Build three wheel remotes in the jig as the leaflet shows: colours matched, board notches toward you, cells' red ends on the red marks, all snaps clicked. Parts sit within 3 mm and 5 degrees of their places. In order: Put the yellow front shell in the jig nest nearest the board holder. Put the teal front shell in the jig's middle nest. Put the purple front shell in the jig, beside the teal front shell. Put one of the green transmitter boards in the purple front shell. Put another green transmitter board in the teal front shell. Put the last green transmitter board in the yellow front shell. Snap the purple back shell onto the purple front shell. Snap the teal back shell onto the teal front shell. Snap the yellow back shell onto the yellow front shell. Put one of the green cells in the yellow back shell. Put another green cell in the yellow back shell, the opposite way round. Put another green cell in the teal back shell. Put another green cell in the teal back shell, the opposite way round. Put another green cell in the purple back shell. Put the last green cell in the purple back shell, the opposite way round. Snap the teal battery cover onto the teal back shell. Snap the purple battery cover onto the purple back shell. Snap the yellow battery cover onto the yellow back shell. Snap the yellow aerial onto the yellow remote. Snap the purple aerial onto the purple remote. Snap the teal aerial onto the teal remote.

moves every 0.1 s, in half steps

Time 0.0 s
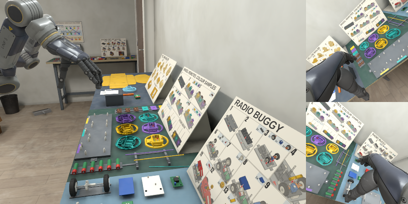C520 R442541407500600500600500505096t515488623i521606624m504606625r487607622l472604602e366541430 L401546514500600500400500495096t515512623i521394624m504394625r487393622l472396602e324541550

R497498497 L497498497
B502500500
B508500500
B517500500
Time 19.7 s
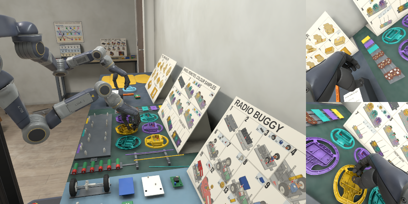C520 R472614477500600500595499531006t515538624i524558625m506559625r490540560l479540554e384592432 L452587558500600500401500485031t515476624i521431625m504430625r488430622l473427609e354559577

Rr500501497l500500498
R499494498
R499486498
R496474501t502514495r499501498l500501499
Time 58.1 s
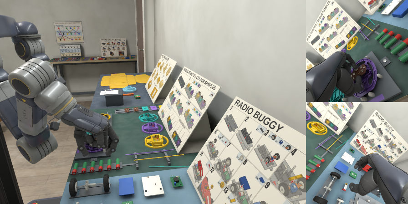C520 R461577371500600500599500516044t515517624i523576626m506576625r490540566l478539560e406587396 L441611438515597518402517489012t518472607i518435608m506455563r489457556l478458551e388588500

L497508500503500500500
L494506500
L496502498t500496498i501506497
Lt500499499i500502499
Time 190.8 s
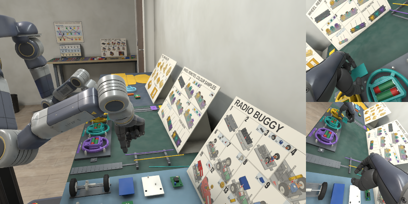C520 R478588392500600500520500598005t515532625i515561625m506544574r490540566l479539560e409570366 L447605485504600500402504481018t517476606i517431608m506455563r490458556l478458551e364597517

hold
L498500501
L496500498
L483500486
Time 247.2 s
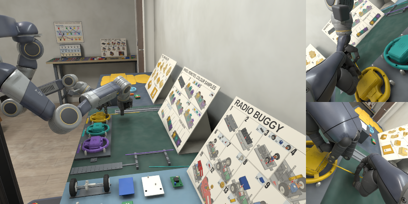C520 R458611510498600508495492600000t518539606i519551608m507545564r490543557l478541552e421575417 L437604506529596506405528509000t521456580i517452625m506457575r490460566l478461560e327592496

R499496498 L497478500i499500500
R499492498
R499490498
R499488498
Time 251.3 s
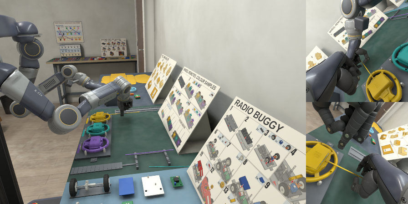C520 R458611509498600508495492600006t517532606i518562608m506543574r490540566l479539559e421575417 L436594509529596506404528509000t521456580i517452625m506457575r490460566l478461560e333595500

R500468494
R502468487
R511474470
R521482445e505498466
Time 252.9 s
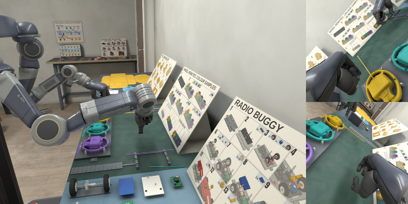C520 R486604445499600509492491599006t517532606i518562608m506543574r490540566l479539559e423571389 L436594509529596506404528509000t521456580i517452625m506457575r490460566l478461560e333595500

R538506409
R535518415
R527526433499498498500
R518528453
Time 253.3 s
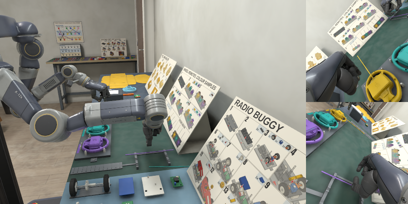C520 R494607427498600509492491599006t517532606i518562608m506543574r490540566l479539559e426565386 L436594509529596506404528509000t521456580i517452625m506457575r490460566l478461560e333595500

R509520477
R502508493
hold
R497498500
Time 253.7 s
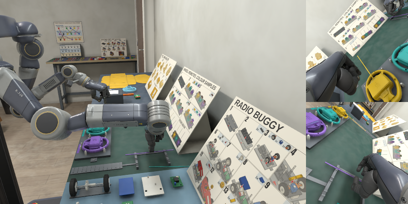C520 R496610424499600509491491599006t517532606i518562608m506543574r490540566l479539559e427564386 L436594509529596506404528509000t521456580i517452625m506457575r490460566l478461560e333595500

hold
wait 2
R498498504
hold
R497498503
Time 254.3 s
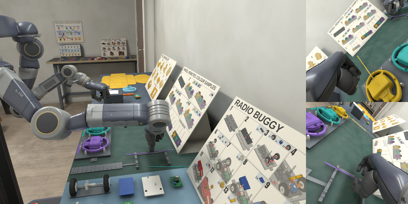C520 R496610424499600508491491599006t517532606i518562608m506543574r490540566l479539559e427564386 L436594509529596506404528509000t521456580i517452625m506457575r490460566l478461560e333595500

hold
hold
R497516503
R498532504501502502500
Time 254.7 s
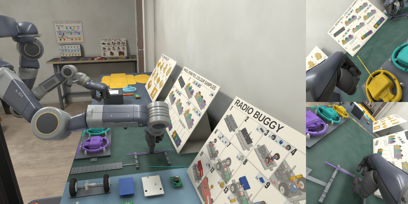C520 R495613424499600509491491599006t517532606i518562608m506543574r490540566l479539559e427565386 L436594509529596506404528509000t521456580i517452625m506457575r490460566l478461560e333595500

R497534503
R498526501
R497514503
hold
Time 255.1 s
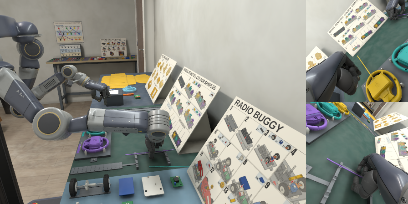C520 R495617425498600509492491599006t517532606i518562608m506543574r490540566l479539559e427565387 L436594509529596506404528509000t521456580i517452625m506457575r490460566l478461560e334595500

R497498500
Rt500504500i500495499
Rt500505500i500494499
R498498501
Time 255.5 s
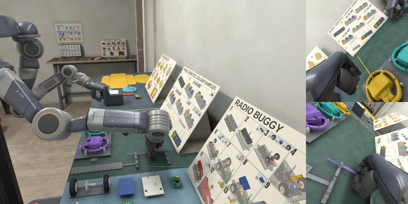C520 R495618425498600509492491599000t517536606i518558608m506543574r490540566l479539559e427566387 L436594509529596506404528509000t521456580i517452625m506457575r490460566l478461560e333595500

Ri500495500
Ri500495500
Rt500501500i501495500
Rt500502500
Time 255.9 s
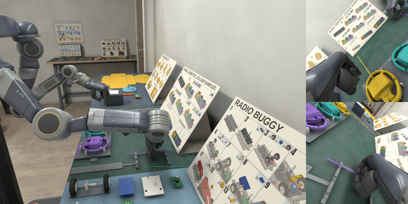C520 R496617425498600509492491599000t517537607i519553608m506543574r490540566l479539559e427565387 L436594509529596506404528509000t521456580i517452625m506457575r490460566l478461560e333595500

Rt500499500i500499500
Rt501502498i501497498m500500499r500500499l500500499
Rt501506496i501493496m500500497r500500497l500500497
Rt501509495i501492495
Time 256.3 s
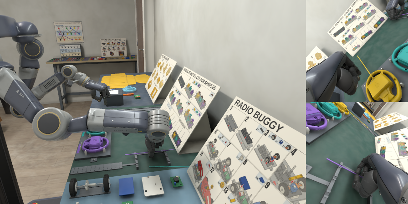C520 R496617425498600509492491599000t518538605i519551607m506543572r491540564l479539557e427565387 L436594509529596506404528509000t521456580i517452625m506457575r490460566l478461560e333595500

Rt501508496m500500497r500500497l501500497
Rt501509496i502492495m500500497r500500497
Rm500500497l501501498
Rm500500497r500500497l500500498
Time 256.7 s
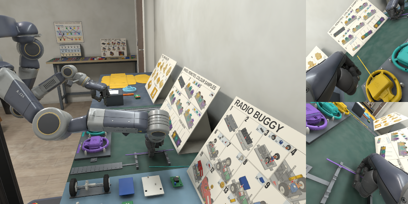C520 R496617425498600509492491599000t517539605i519551607m506543568r491540561l479540555e427565387 L436594509529596506404528509000t521456580i517452625m506457575r490460566l478461560e333595500

R498496501m500500497l500500498 L497498497
R498490501m500500497r499500497l500500498 L500498479500502503500
R497480503 L504498455499508508500
R494468505m500501497r500501498l500501499e498496488 L508500433500512513500
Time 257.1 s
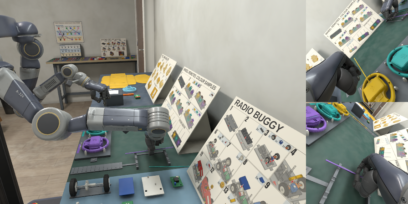C520 R495615425498600509492491599000t517539605i519551607m506544565r490540558l479540552e427565387 L437594502525597505404524513000t521456580i517452625m506457575r490460566l478461560e336596503

R488462510 L509500418499514514500
R471464530 L510498410499516517500
R453472553500502500500m500501499r499501499l500501499 L510498407499516517500
R445486565 L510498407499516517500
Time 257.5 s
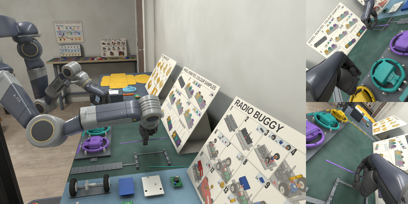C520 R489608433499600509493491599000t517539605i519551607m506545563r490541557l479541551e423570385 L439594482513599502404512524000t521456580i517452625m506457575r490460566l478461560e354598516

R445496565 L510498410499516517500
R453500553r500502499 L510496413499514514500
R467500536 L508498420498514513500
R482500518 L505498438498510510500
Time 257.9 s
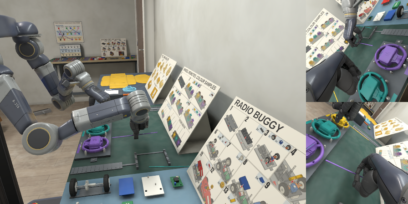C520 R480608443499600509493491599000t517539605i519551607m506545562r490543556l478541551e417576387 L441594464503600501406502534000t521456580i517452625m506457575r490460566l478461560e377593520

L503498458498508507500
L502498477498504504500
hold
hold
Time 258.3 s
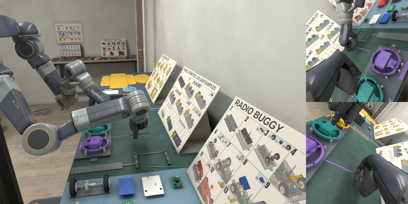C520 R480608443498600509493491599000t517539605i519551607m506545562r490543556l478541551e416577387 L442594460500600500407500536000t521456580i517452625m506457575r490460566l478461560e383591519

R498498501500502500500
hold
hold
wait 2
L497500503
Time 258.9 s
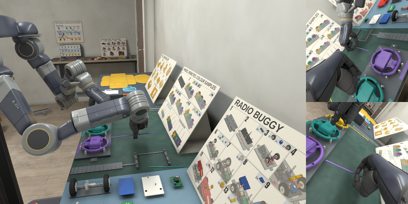C520 R480608443498600509494491599000t517539605i519551607m506545562r490543556l478541551e416577387 L442594460500600500407500536000t521456580i517452625m506457575r490460566l478461560e382591519

hold
hold
L498498501
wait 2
R475502498499504498500 L501506483499496493500e501498502
R452504493500506497500 L504512465500490484500
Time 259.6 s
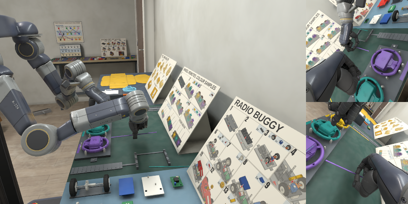C520 R478608443499600509495491600000t517539605i519551607m506545562r490543556l478541551e414578387 L442594459502600500406502535000t521456580i517452625m506457575r490460566l478461560e382591519

R447504493502508496500 L507518449500482479500
R456504495500508497500e457526492 L511522438500480476500
R472506498 L511522436501480473500
R486506499 L512520440499482474500
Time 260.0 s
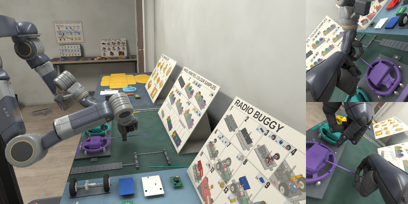C520 R469610442502600509500491600000t517539605i519551607m506545562r490543556l478541551e405585385 L445599446519598502404518521000t521456580i517452625m506457575r490460566l478461560e383591514

R493508501500500500500 L509516453499486480500
R497508500 L505512469498490486500
R498504501 L500506484499494493500
L499500496500498497500
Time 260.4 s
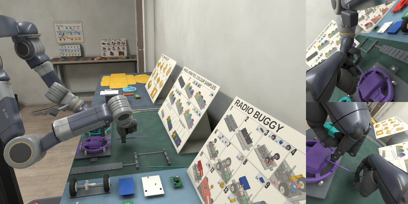C520 R469611442501600509500491600000t517539605i519551607m506545562r490543556l478541551e404585386 L447602439529596504405528513000t521456580i517452625m506457575r490460566l478461560e385590510

hold
hold
L497512503
R498500501498500501500 L497524503
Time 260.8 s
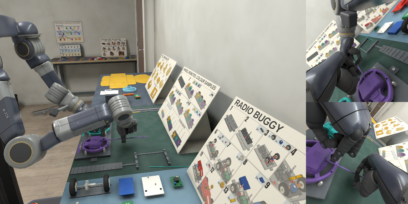C520 R469611442501600509500491600000t517539605i519551607m506545562r490543556l478541551e404585386 L448602439529596504405528514000t521456580i517452625m506457575r490460566l478461560e384590510

R498500501500500503500 L497522503
R498500501500500503500 L497514503
L498510501
L498510501
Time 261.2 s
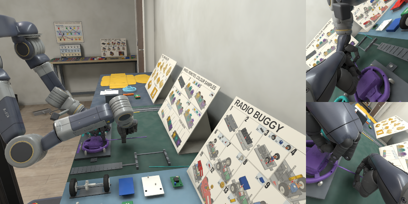C520 R469612442500600509500491600000t517539605i519551607m506545562r490543556l478541551e404585386 L448606439529596504405529514000t521456580i517452625m506457575r490460566l478461560e382591511

L497514500
Rt502505498i501494497 L497518500
Rt502502499i501497498m500499502r500500501l500500501
Rm500499504r500499503l500499502 L496518501i500499500
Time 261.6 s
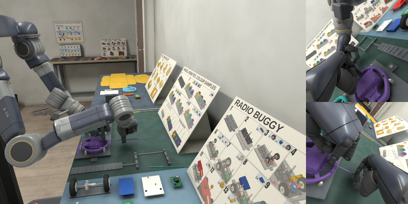C520 R469612442500600509500491600000t517539606i519551608m506545563r490543556l478541551e405585386 L448606439530595503405530513000t521456580i517453624m506457575r490460566l478461560e382591511

hold
R496500501m500500503r500499503l501499503
Li500499500
R497500500
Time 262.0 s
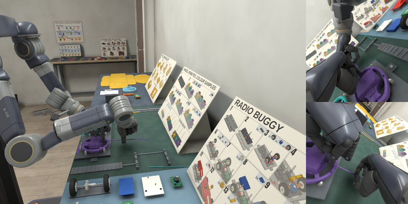C520 R469612442500600509500491600000t518539606i520551608m506544567r490541560l479540555e404585386 L448606439530595503405530513000t521456580i517454624m506457575r490460566l478461560e382591511

R497500500t502504498i500495497
L496514501
Rt502506498i501494496m500500499r500501499l500501499 L496502501
L496490501
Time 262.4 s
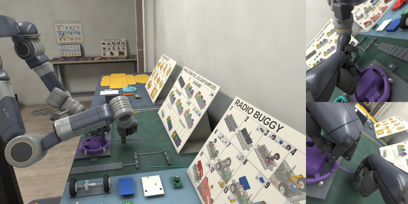C520 R469612442499600509500491600000t517539606i519551608m506544567r490542560l479541554e404585386 L447606439529596504405529513000t521456580i517453624m506457575r490460566l478461560e382591511

R498500501t502507497i501493495m500500498r500501498l500501498 L498476501
L498468501
R496496501 L497478500i500499500
R496492501
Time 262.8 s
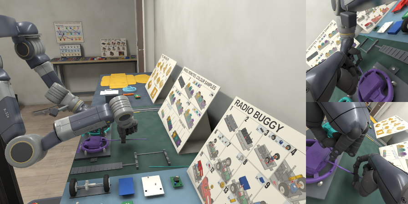C520 R469612442500600509500491600000t519538606i525550608m506544565r490542558l478541553e404585386 L447602439529596504405528514000t521456580i518455624m506457575r490460566l478461560e384590510

R497490500t500503499i495496497
R497488500m500500501r500499501l501499501 L497498503i500499500
R497488500t501503498m500500502r500499502l501499502
R498488501i501497498m500500503
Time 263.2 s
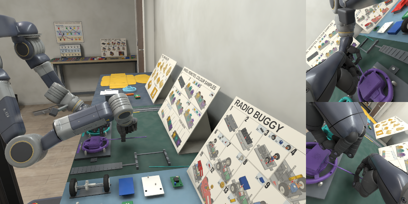C520 R469610442500600509500491600000t517538607i519551608m507544566r490541560l479540554e405585385 L447601439529596504405528514000t521456580i518455623m506457575r490460566l478461560e384590510

Li499497501
Rr500500501l500500501
Li500498501
Li500498501
L498496501
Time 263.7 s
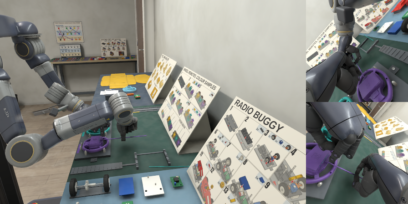C520 R469609442500600509500491600000t518538607i520551608m506544568r490541561l479540555e405584385 L447601439529596504405528514000t521456580i518453624m506457575r490460566l478461560e384590510

R497502503 L498482510
R497506503498502501500 L496466517
R495508504 L496464520
R495506504 L495470515e512494505
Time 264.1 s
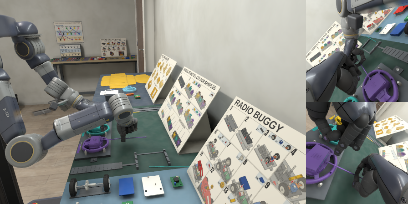C520 R469610442499600508501492600000t518538607i520551608m506544568r490542561l479540555e405585386 L447596441529596504405528514000t521456580i518453624m506457575r490460566l478461560e385590510

R497506503 L498482510
R497506503i500498498 L498494504
Rt500501499i500499499
Rt500499500i500501500
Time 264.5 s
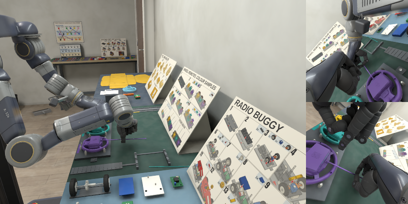C520 R468612442499600508501492600000t518538606i519551608m507544568r490542561l479540555e404585386 L447594443529596504405528514000t521456580i518453624m506457575r490460566l478461560e386589511

Rt500497500i500502500
Rt500496500i500503500
Rt500495500i500504500
Rt500494500i499509500m500500502r500500502l500500502
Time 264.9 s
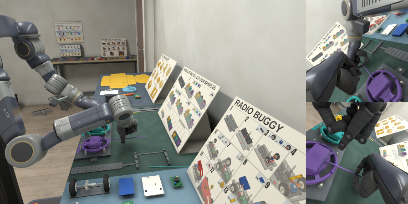C520 R468612442499600508501492600000t518534606i519554608m507544568r490542561l479540555e404585386 L447594443529596504405528514000t521456580i518453624m506457575r490460566l478461560e386589511

Rt500498500m500499504
Ri499505500m500499505
Rr500500502l500500502
hold
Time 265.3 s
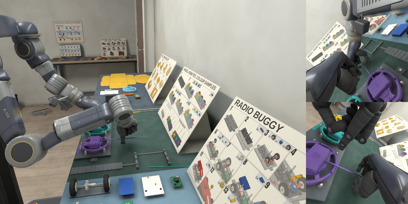C520 R468612442499600508501492600006t518532606i518562608m507543573r490541564l478540558e404585386 L447594443529596504405528514000t521456580i518453624m506457575r490460566l478461560e386589511

Rr500500502
Rr500499501l500499501
Rm500500501r500499501
Rr500499501
L498498507
R497486500l501500500 L499496530498498501500
R497474500 L500496555498496504500
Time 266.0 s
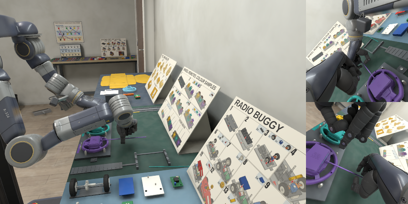C520 R468611442499600508501492600006t518532606i518562608m507543574r490540566l478539559e404585386 L447594445529596504405528513000t521456580i518453624m506457575r490460566l478461560e385590512

R498468501 L504494581498494507500
R500466503501498502500 L505494598498492507500
R498454501 L504492607498492507500
R498444501500500500500 L503492608498494507500
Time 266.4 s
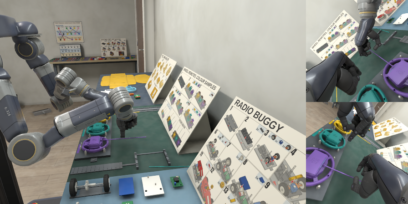C520 R469603442499600509500491600006t518532606i518562608m507543574r490540566l479539559e407583385 L448593465523597503403523508000t521456580i518453624m506457575r490460566l478461560e374594518

R497448503 L504492607499492508500
R498458501 L504494607499492508500
R497476500 L506494608498492507500
L504492607498492507500e482502513
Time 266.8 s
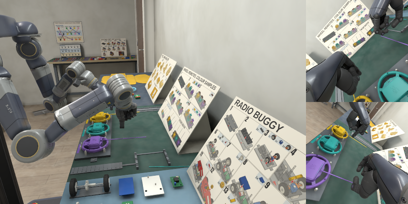C520 R468594442499600509501491600006t518532606i518562608m507543574r490540566l479539559e411580384 L449591488517598503402517502000t521456580i518453624m506457575r490460566l478461560e364596520

L504492607499492508500e494498518
L504492607499492508500e501496517
L504494607498492507500e507496520
L504494607498492507500
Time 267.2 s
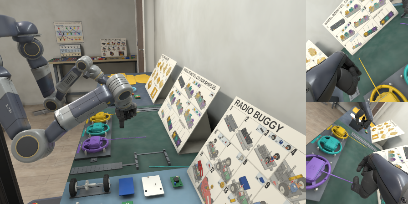C520 R468594442499600509501491600006t518532606i518562608m507543574r490540566l479539559e411580384 L450590511512599502401512496000t521456580i518453624m506457575r490460566l478461560e364596524

L504492607499492508500
L504490607499492508500
L504492607498492507500
L504494607498492507500
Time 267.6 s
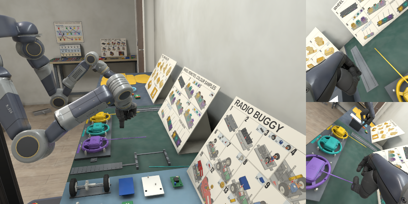C520 R468594442499600509501491600006t518532606i518562608m507543574r490540566l479539559e411580384 L451589535506600501401506490000t521456580i518453624m506457575r490460566l478461560e368593531

L503494602498494507500
L504492594500494506500
L503494574501494504500
L502496551500496503500
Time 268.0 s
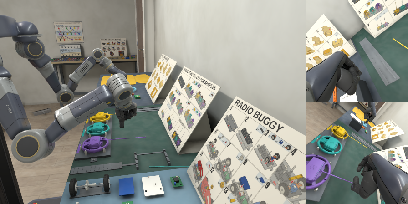C520 R468594442499600509501491600006t518532606i518562608m507543574r490540566l479539559e411580384 L452587555501600500401501486000t521456580i518453624m506457575r490460566l478461560e372589539

L499496527
hold
hold
hold
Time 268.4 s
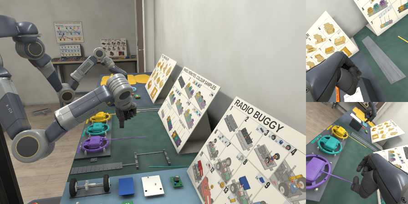C520 R468594442499600509501491600006t518532606i518562608m507543574r490540566l479539559e411580384 L452587558500600500401500485000t521456580i518453624m506457575r490460566l478461560e372589540

L499500498
hold
R500500497 L500500497
hold
hold
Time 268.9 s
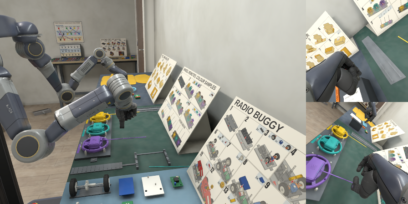C520 R469594442499600509501491600006t518532606i518562608m507543574r490540566l479539559e411580384 L452587558500600500401500485000t521456580i518453624m506457575r490460566l478461560e372589540

hold
R497498500 B502497500
B508487500
B516473499
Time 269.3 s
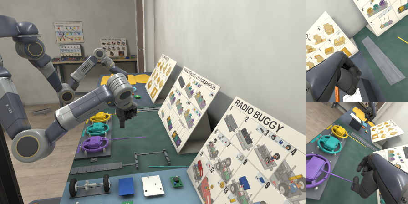C520 R469594441499600508500492600006t518532606i518562608m507543574r490540566l479539559e412580382 L453587557501600499401501485000t521456580i518453624m506457575r490460566l478461560e374589538

L503498492501500502500 B523462498
B527455498
B528453498
B526456498
